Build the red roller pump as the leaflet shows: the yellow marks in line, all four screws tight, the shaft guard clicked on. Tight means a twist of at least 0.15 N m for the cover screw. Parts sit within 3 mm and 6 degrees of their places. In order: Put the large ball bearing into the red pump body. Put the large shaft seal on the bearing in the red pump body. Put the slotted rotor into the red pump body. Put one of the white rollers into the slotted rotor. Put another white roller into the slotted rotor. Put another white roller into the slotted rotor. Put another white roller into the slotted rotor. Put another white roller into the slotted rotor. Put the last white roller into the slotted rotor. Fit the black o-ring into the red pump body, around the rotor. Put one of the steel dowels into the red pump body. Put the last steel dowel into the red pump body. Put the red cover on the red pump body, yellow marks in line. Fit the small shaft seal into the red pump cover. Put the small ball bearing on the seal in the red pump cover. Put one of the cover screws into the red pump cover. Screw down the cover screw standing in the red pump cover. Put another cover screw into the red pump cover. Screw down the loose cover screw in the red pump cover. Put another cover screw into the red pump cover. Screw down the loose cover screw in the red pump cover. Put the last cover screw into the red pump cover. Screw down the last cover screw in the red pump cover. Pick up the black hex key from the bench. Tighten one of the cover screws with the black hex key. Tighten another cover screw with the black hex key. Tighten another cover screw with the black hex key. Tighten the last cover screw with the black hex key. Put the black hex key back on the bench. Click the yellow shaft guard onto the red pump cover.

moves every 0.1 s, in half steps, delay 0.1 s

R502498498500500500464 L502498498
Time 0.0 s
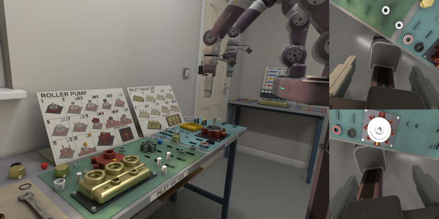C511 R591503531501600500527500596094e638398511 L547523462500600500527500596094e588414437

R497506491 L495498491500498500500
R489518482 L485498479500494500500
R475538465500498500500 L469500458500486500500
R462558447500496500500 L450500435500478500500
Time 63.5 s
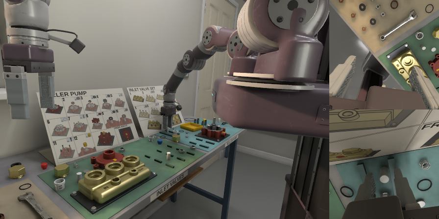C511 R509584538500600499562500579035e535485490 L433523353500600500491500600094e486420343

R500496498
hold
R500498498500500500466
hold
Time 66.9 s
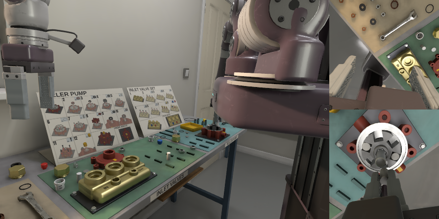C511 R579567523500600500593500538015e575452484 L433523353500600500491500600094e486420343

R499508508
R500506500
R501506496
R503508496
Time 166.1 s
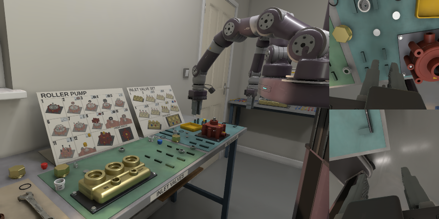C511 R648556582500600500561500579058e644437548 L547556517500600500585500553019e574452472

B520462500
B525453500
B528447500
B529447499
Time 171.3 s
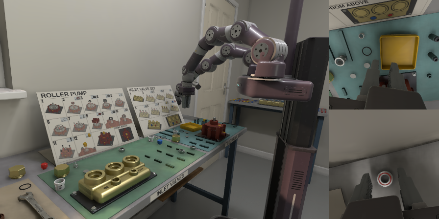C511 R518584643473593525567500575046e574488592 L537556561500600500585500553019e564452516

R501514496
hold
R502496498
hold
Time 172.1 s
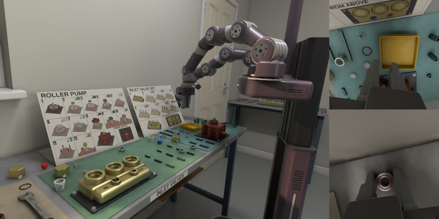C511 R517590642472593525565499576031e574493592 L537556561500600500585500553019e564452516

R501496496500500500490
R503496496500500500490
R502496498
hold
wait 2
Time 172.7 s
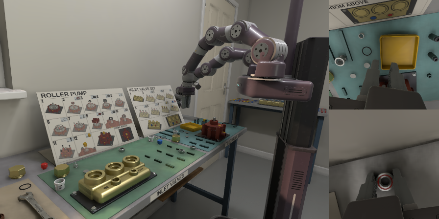C511 R517590642472593525566499575031e574493592 L537556561500600500585500553019e564452516

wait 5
R500478498 L501498480500496500500
R500458498 L501498460500492500500
R503426496 L500498429500484500500
R503410494 L498498404500478500500
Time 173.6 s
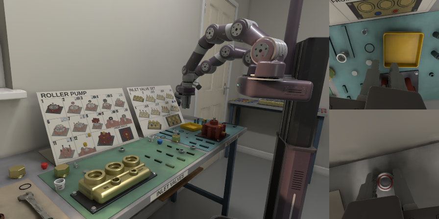C511 R517585642472593525566500575031e574489592 L537556556500600500583500556019e564450514

R503416496 L499498388500474500500
R503444496 L499498384500474500500
R502472498 L497498384500474500500
R500488500 L497498384498474500500
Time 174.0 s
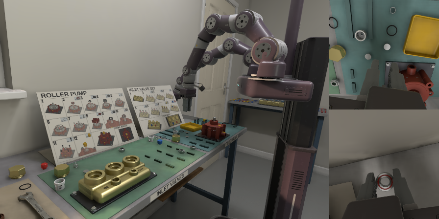C511 R517570642472593525566499575031e575475591 L536556533500600501571500570019e561441505

L497500384498472500500
L497500384498472500500
L498498382498474500500
L498498382498474500500
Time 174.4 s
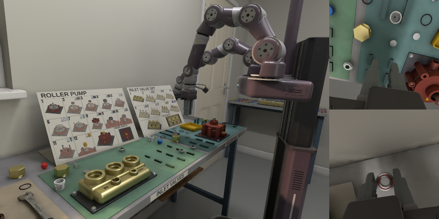C511 R517570642473593524566500575031e575474591 L534556510500600501556499583019e557435493

L497498386498474500500
L498500392498476500500
L498500416498480500500
L499500445498486500500
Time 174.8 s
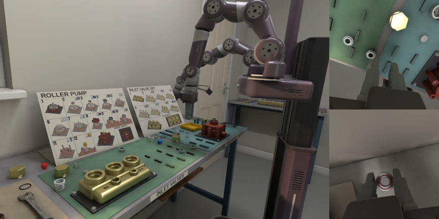C511 R517570642473593525566499575031e575474592 L533556487500600501540499592019e552432479

R502498498 L501498472
hold
hold
hold
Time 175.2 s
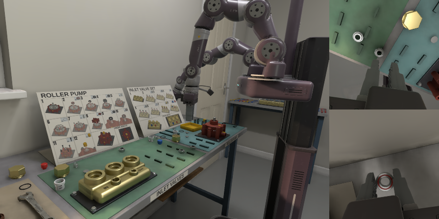C511 R517570642472593525566499575031e575474592 L533556482500600500536500593019e551431474

hold
B492500500
B479500500
B464500500
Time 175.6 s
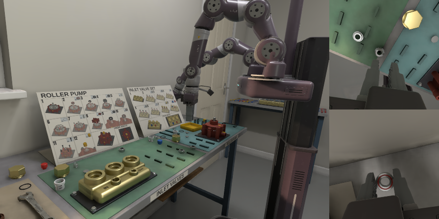C511 R518571642473593524566499575031e576474591 L534557482501600500536500593019e552431474

B452501500
B443501499
B439501499
B439501500
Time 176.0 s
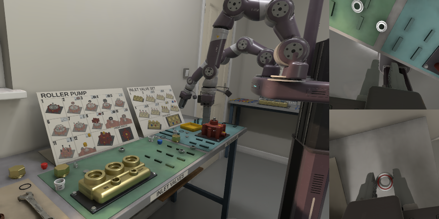C511 R540570636472593525566500575031e594473586 L555556476500600500537500593019e570431469

R496502499500500500500 B443501500
L494502499 B450501500
B462501500
B476500500
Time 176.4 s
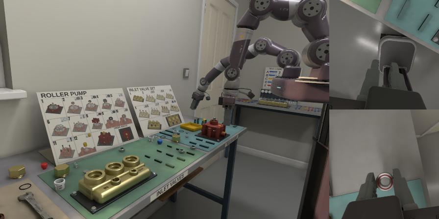C511 R561570629472593525566500575031e616474579 L577556469500600500537500593019e592431462

hold
hold
hold
hold
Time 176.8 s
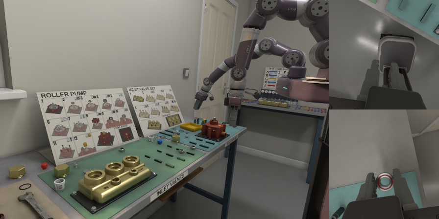C511 R565570628472593525566500575031e622474578 L580556469500600500537500593019e598431461

hold
hold
hold
hold
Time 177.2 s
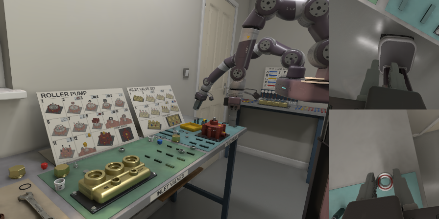C511 R564570628472593525566500575031e622474578 L580556468500600500537500593019e598431461

hold
hold
R505494483500498500500
R508490463500494500500
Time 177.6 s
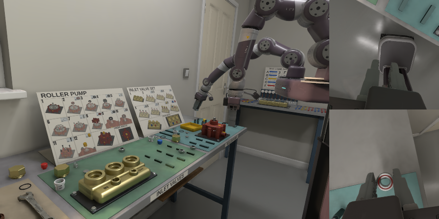C511 R564570628472593525566500575031e622474578 L580556469501600500537500593019e598431461

R511484433502488498500
R513480409500484498500
R514478393500480498500
R515478387500478498500
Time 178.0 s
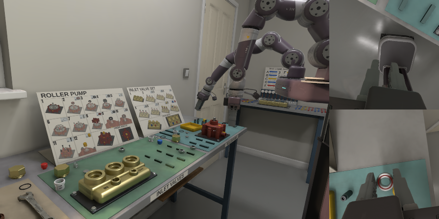C511 R566568616471593524560498580031e622466572 L580556469500600500537500593019e598431461

R515478387500478498500
R515478387498478500500
R515480385498480500500
R515480385498480500500
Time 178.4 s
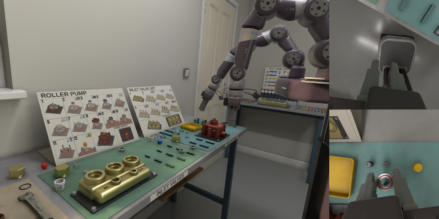C511 R569563591467593519545498589031e624455561 L580556468501600500537500593019e598431461

R515478385498478500500
R515478385498478500500
R514480383498478500500
R514480381498478500500
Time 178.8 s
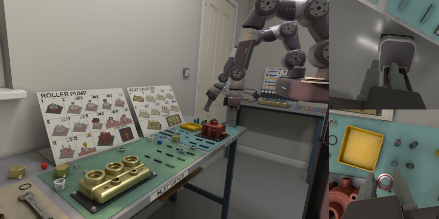C511 R572559568465593513531498595031e627447549 L580556468501600500537500593019e598431461

R516480379496476499500
R516480379496476499500
R515484387498478500500
R513492401500480500500
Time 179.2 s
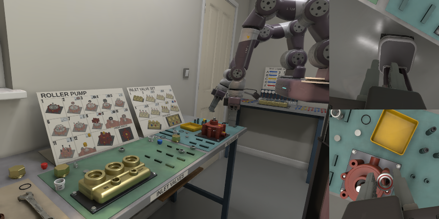C511 R574555548463593507517500598031e632442538 L580556468500600500537500593019e598431461

R512508431500484500500
R508520463500490500500e488512486
R505518485e485508495
R501508496e492504499
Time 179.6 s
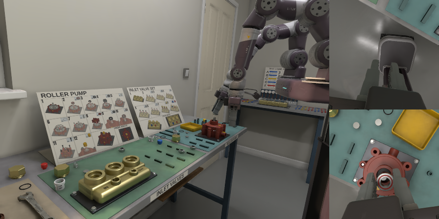C511 R576557533463593503506499600031e636444531 L580556468500600500537500593019e598431461

Re498500502
hold
hold
hold
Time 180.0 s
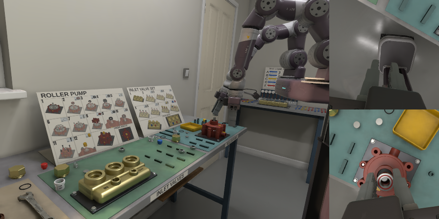C511 R576557533463593503506499600031e635445531 L580556468500600500537500593019e598431461

hold
R502500502
hold
hold
hold
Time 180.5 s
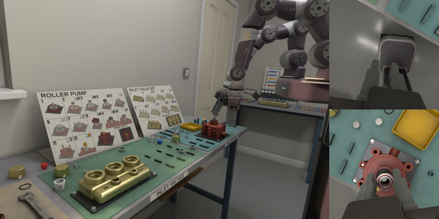C511 R576557533463593503506499600031e635445531 L580556468500600500537500593019e598431461

R497502495
R493506493
R495508495
R500506498
R502506500
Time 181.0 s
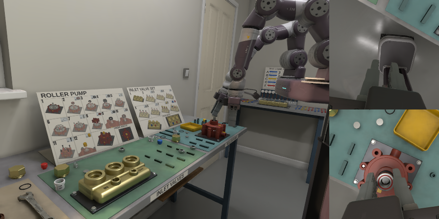C511 R575559533463593503506499600031e634447531 L580556468500600500537500593019e598431461

R502508500
R502510498
R502512498
R502516500
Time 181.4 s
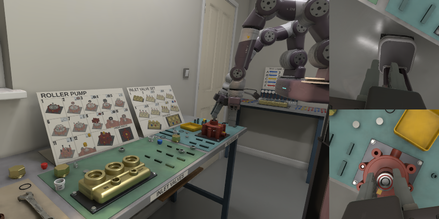C511 R575561533463593503506499600031e634448531 L580556468500600500537500593019e598431461

R502520500
R502518498
R502514498e492512501
R502506500e492504501
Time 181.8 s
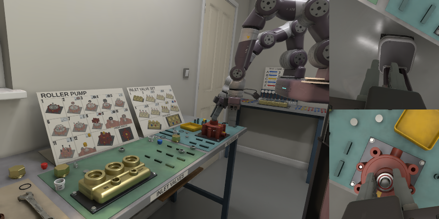C511 R575565533463593503506499600031e634453531 L580556468500600500537500593019e598431461

R502502500500500500511
hold
hold
hold
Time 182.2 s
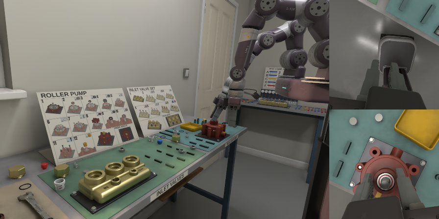C511 R575566533463593503506499600042e633453531 L580556468500600500537500593019e598431461

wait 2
R502482500 L498498486500494500500
R502460500 L495498469500488500500
R499430506500502498500 L491498446500480500500
R499418518499504494484 L487498431500474500500
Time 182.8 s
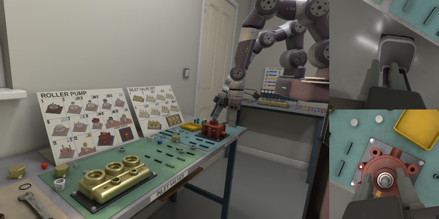C511 R575562533463593503506499600042e633449531 L579556465501600500533500594019e597431458

R496450548500504488500 L488498439500476500500
R493500580501506480500 L491500458500482502500
R491536592502506478500 L495500479
R493546590502504478500
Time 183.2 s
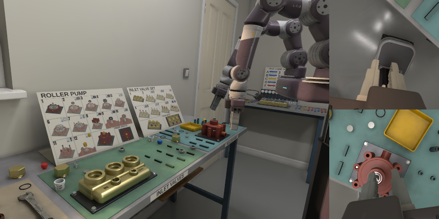C511 R574553542470595504509498600026e621435536 L576556453500600501517499598019e595431450

R495548592501504480500e445540564
R494550596499504480500e472560568 L504496501500500500500
R492550598495504479500e484570570
R494552598495504479500
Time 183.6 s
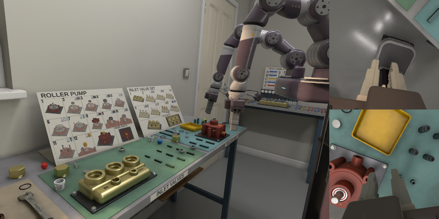C511 R572563560486599504511497599026e607442550 L576556453500600500516500599019e595431449

R494546584495504481500
R496532560496502487500 L500500500
R498518534499502494500
R502506514
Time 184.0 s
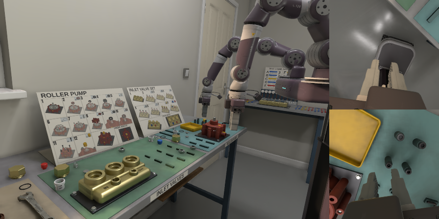C511 R571573577499600500513501599026e606456562 L576556453500600500516500599019e595431449

hold
hold
hold
hold
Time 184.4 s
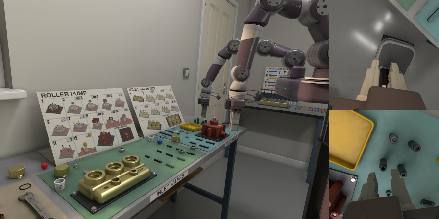C511 R571573579500600500514500599026e606458563 L576556453500600500516500599019e595431449

hold
L502498500
hold
L502498500
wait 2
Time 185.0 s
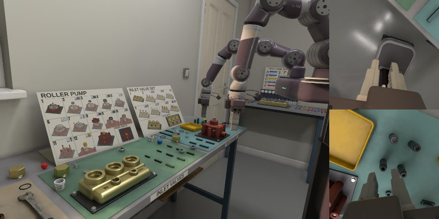C511 R571573579500600500514500599026e606458563 L576556453500600500516500599019e595431449

R500508498
R500518498
R501528496
R501534496
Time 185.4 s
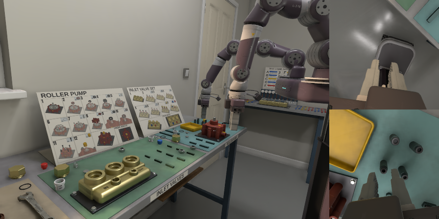C511 R570575579500600500514500599026e605460563 L576556453500600500516500599019e595431449

R502532498
R502524500
R502510500
R502502498
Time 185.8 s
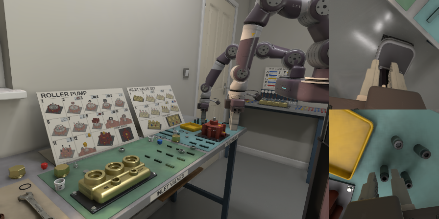C511 R570583579500600500514500599026e604466563 L576556453500600500516500599019e595431449

hold
hold
R502498500500500500474
hold
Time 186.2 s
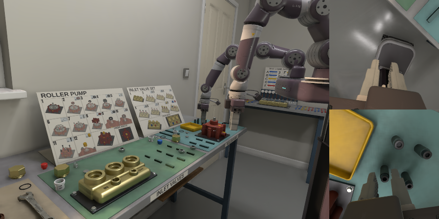C511 R570583578500600500514500599026e604466563 L576556453500600500516500599019e595431449

hold
hold
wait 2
R500482498
R500466498
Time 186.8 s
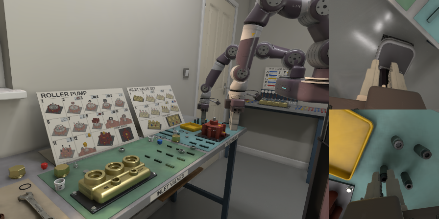C511 R570583579500600500514500599012e604466563 L576556453500600500516500599019e595431449

R502448498
R505436495
R508424477500496498500
R510424451500492498500
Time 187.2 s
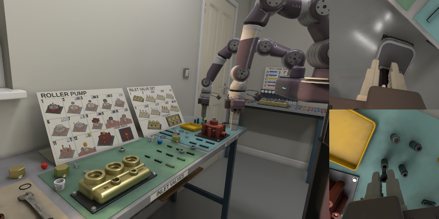C511 R571571578500600500514500599012e606457562 L576556453500600500516500599019e595431449

R515448421498492498500
R521476402498492498500
R522492396
R521496402498494500500
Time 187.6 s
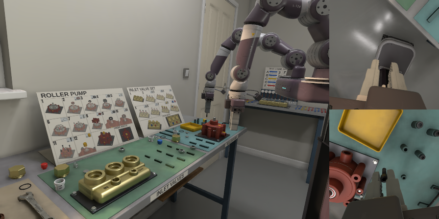C511 R573562561501600501508499600012e607445553 L576556453500600500516500599019e595431449

R517498424498494500500
R511498449
R508500475
hold
